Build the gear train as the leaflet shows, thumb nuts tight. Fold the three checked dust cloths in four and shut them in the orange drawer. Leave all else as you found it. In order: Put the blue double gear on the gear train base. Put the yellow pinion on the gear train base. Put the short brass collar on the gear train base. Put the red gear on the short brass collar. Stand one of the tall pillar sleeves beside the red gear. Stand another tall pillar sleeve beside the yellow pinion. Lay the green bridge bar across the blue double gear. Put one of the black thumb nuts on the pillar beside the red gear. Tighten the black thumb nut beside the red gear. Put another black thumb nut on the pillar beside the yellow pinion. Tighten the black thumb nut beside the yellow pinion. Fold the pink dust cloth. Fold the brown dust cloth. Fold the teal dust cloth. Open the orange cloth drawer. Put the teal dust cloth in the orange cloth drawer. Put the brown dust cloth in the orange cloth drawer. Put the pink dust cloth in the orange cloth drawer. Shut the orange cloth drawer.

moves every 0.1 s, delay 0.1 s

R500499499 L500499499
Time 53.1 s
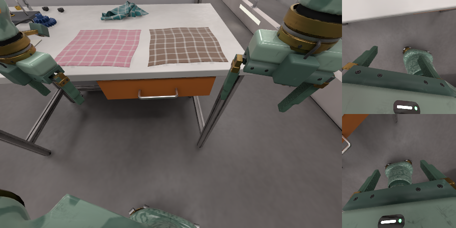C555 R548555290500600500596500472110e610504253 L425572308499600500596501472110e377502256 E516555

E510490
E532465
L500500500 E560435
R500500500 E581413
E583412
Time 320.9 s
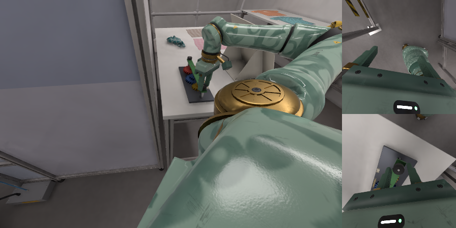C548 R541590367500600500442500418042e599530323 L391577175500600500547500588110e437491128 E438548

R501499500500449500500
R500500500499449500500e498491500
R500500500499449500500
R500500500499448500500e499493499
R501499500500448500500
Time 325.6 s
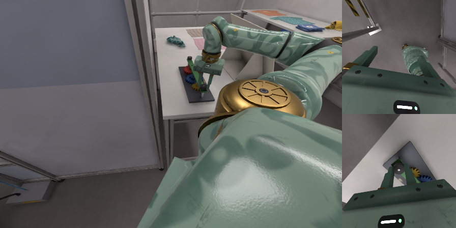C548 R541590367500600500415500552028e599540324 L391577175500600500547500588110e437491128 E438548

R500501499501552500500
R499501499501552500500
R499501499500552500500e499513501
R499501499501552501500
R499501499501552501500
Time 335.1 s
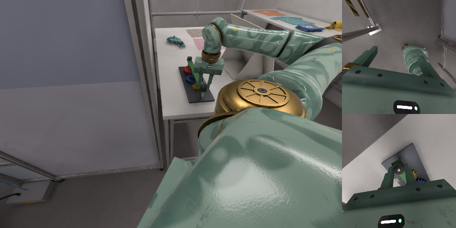C548 R541591367500600500404500528028e599537323 L391577175500600500547500588110e437491128 E438548

R500500499500529500500
R500500499500528500500
R500500499500518500500
hold
hold
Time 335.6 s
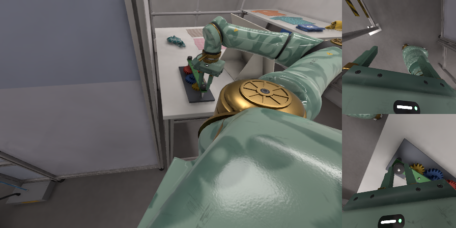C548 R541590367500600500421500561028e599539323 L391576175500600500547500588110e438491128 E438548

R500500499500512500500
R500500499501524500500e499508501
R500500499501530500500
R500500499500528500500
R500500499500518500500
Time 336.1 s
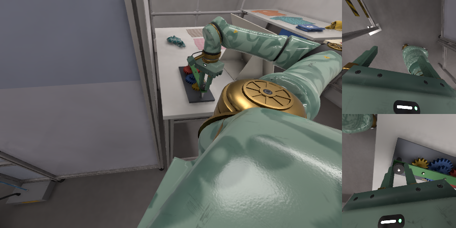C548 R541590367500600500448500586028e599542324 L391576175500600500547500588110e437491128 E438548

hold
hold
hold
R500500499500512500500
R500500499500524500500e500508500
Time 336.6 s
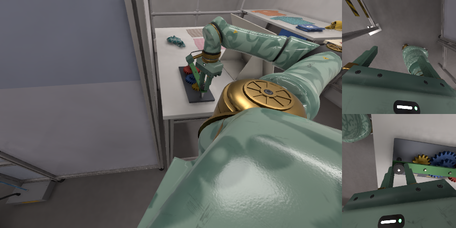C548 R541590367500600500459500591028e599542324 L391577175500600500547500588110e437491128 E438548

R499500499501530500500
R499500499501528500500
R500500499500518500500
R500500499500508500500
hold
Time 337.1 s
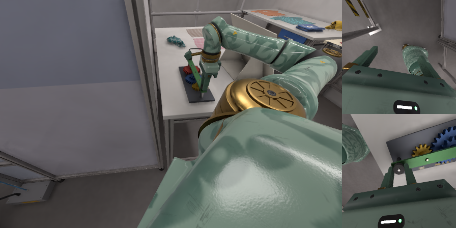C548 R541590367500600500494500600028e599545324 L391576175500600500547500588110e438491128 E438548

hold
R500500499500511501500
R500500499500519501500
R500500499500515500500
hold
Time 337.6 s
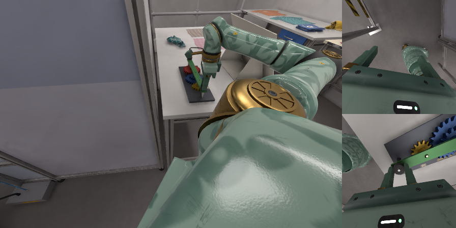C548 R541590367500600500511500599028e599545324 L391576175500600500547500588110e437491128 E438548

hold
R500499499500511500500e500506500
R500500499500519500500
R500500499500516501500
hold
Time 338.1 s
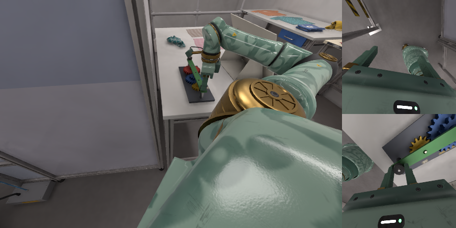C548 R541591367500600500527500596029e599547324 L391577175500600500547500588110e437491128 E438548

hold
hold
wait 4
R501499499500508500500
R501499499500515500500
R500499499500518500500
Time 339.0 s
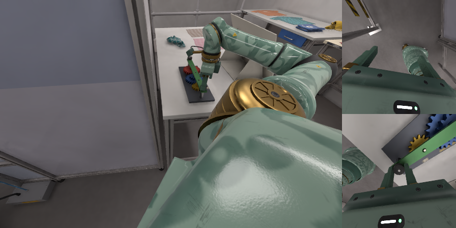C548 R541591367500600500535500594029e599548324 L391577175500600500547500588110e437491128 E438548

R500500499500518500500
R500500499500518500500
R501500499500517500500e498507501
R500499499500517500500
R500499499500517500500
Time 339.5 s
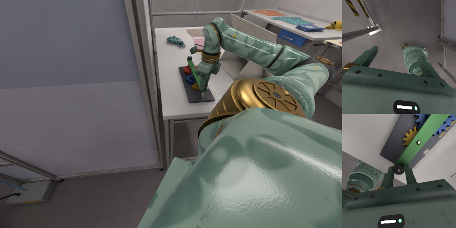C548 R541591367500600500561500579029e598551324 L391577175500600500547500588110e437491128 E438548

R500499499500512500500
hold
hold
hold
hold
R500500499500501500531
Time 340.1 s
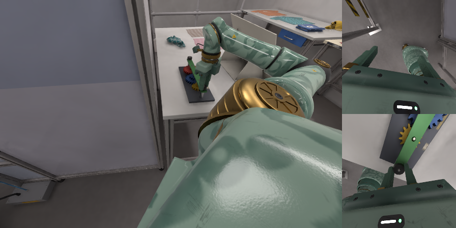C548 R541591367500600500571500571029e598551324 L391577175500600500547500588110e437491128 E438548

hold
hold
R500499500
hold
hold
R500493500
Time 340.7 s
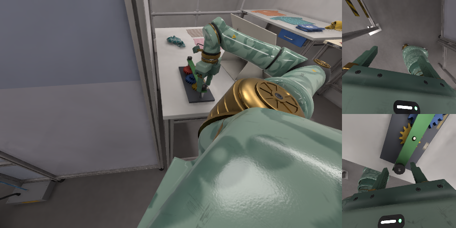C548 R541591367500600500571500570060e598551324 L391577175500600500547500588110e437491128 E438548

R500482500
R500474500
R500472500
R500472500
R500471500
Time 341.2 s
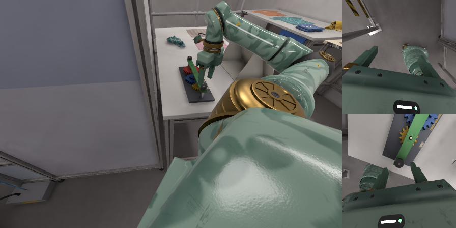C548 R541578367500600500571500570060e597545326 L391577175500600500547500588110e437491128 E438548

R500477500
hold
R500498500
hold
hold
hold
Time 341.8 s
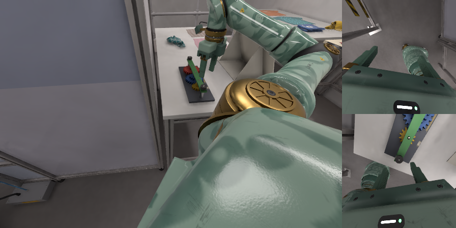C548 R541573367500600500571500570060e597542327 L391577175500600500547500588110e437491128 E438548

R501498500e502494498 L500498500
R501494500e504484497 L501494500e501495500
R502488499e505476496 L501488499e502489500
R502483499500500501500e505471497 L501482499e503483500
R501478500e505468498 L501477499e503479500
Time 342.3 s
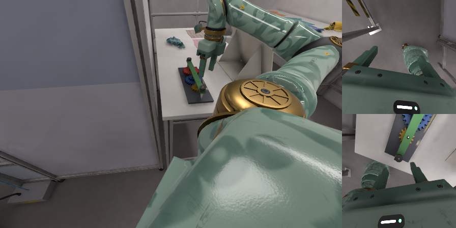C548 R540572367500600500571500570060e597537327 L390576176500600500547500588110e437491129 E438548

R500474500e504464499 L501473500500500501500e504476500
R500473500e503464499 L500473500e504476501
R501476500e503469499 L500476500e503478501
R500478500e503473499 L500479500e502480500
R500480500e503475500 L500480500e501481500
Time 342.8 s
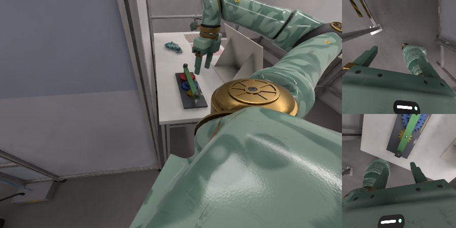C548 R535571370499600500571500570060e593531329 L386574178499600500547501588110e434491131 E438548

R500479500e502474500 L501479500e501480500
R500478499e502473500 L501478500e502479501
R500479500e502474500 L500479499e501479501
R500479500e502474500 L500479499e501479501
R500478500e502473500 L500479500e501479501
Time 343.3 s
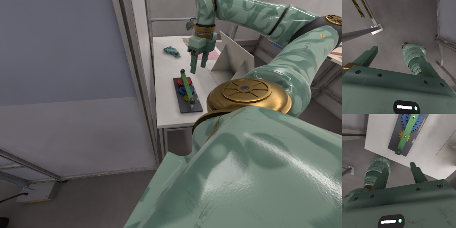C548 R531571372500600500571500570060e590529331 L382575180499600500547501588110e431491134 E438548

R500478500e502472500 L500478500e501480501
R500479500e501473500 L500479500e501480501
R500479500e501474500 L500480500e501480501
R500480500e501475500 L500481500e500481501
R500480500e501474499 L500480500e500481501
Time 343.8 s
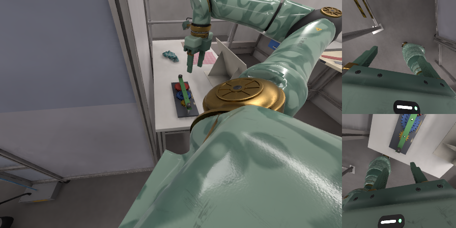C548 R528571374500600500571500570060e588526333 L379575182499600500547501588110e428492136 E438548

R500481500e501474499 L500480500e500481501
R501480500e501473499 L500480500e500481501
R500481500e500472499 L500482500500500499500e499481501
R500484500e500472499 L500484500e498482501
R500490500e500476499 L500490500e498487500
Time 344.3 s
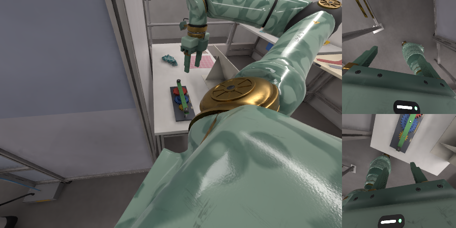C548 R526573375500600500571500570060e585522334 L376576183500600499547501588110e425493138 E438548

R500495500e499484499 Le499494499
Re499493499 L500499500
hold
hold
hold
E501500
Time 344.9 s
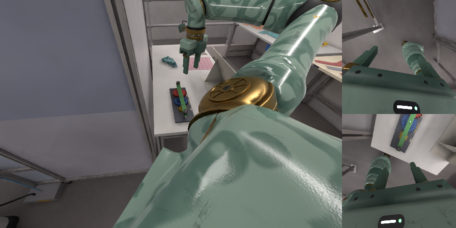C548 R525574375500600500571501570060e585520334 L376578184500600499547501588110e424494138 E438548

E514501
E540502
E575505
E608507
E632509
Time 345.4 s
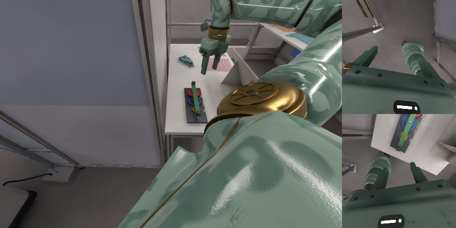C549 R561573366499600500586501551060e609520311 L369577217500600500567501574110e405493161 E452549

E645509
E644509
E630508
E603507
E568504
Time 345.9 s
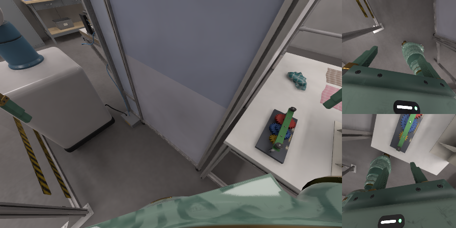C551 R638572296500600500598500482060e638519223 L395576308499600500599501513110e386492242 E493552

hold
hold
hold
hold
hold
hold
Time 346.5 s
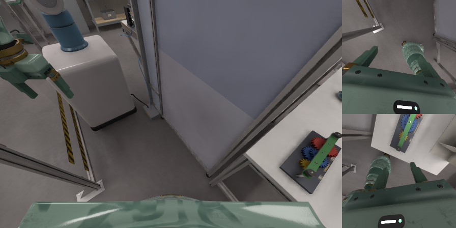C552 R645572278500600500595501470060e637519206 L406576321499600500600501500110e389492257 E500552

hold
B499500500
B497499501
B494497502
B491495502
B488494502
B486493503
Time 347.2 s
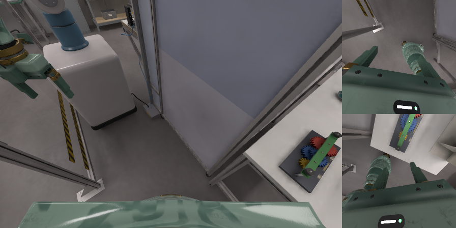C552 R645572278500600500595500470060e637519206 L406576321499600500600501500110e389492256 E500552

B483491504
B480490505
B478488506
B475487506
B472486506
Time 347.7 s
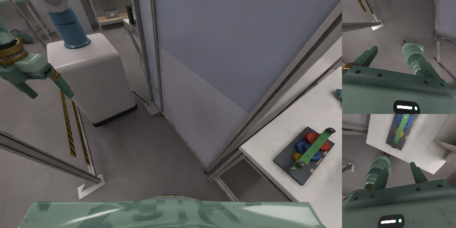C552 R645572278500600500595500470060e638519205 L406576321499600500600501500110e389492255 E500552

B470484507
B468483508
B466482508
B464481509
B462480509
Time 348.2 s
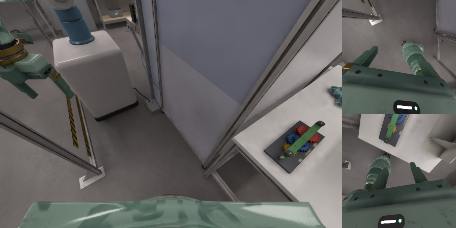C552 R645572278500600500595500470060e638519205 L406576321499600500600501500110e390492254 E500552

B459479510
B458477510
B457477510
B455476511
B453475511
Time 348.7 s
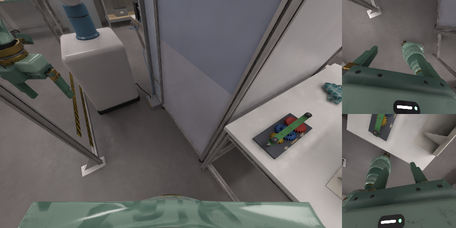C552 R645572278500600500595501470060e638519204 L406576321499600500600501500110e390492254 E500552

B452475511
B451475512
B450473512
B450473512
B449473512
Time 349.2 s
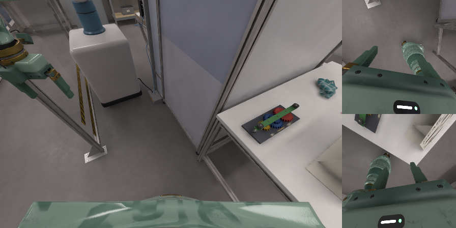C552 R645572278500600500595500470060e638519204 L406576321499600500600501500110e390492253 E500552

B448473512
B448472512
B448472513
B448472513
B448473512
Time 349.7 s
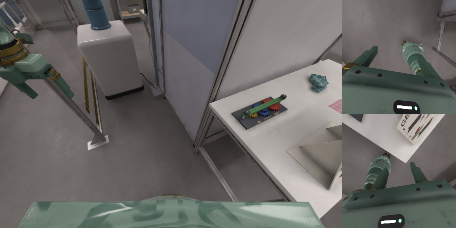C552 R645572278500600500595500470060e638519204 L406576321499600500600501500110e390492253 E500552

B449473512
B449473512
B450473512
B450474512
B451474512
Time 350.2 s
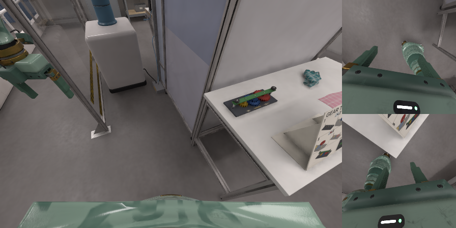C552 R645572278500600500595501470060e638519204 L406576321499600500600501500110e390492254 E500552

B452475512
B454476511
B455476510
B457477510
B459478510
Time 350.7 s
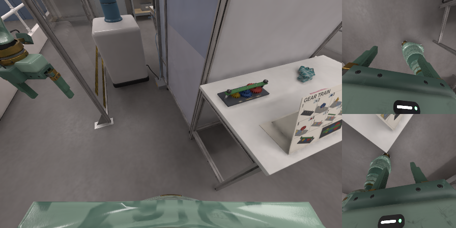C552 R645572278500600500595500470060e638519205 L406576321499600500600501500110e390492254 E500552

B460479510
B461480509
B464481509
B466482508
B468483508
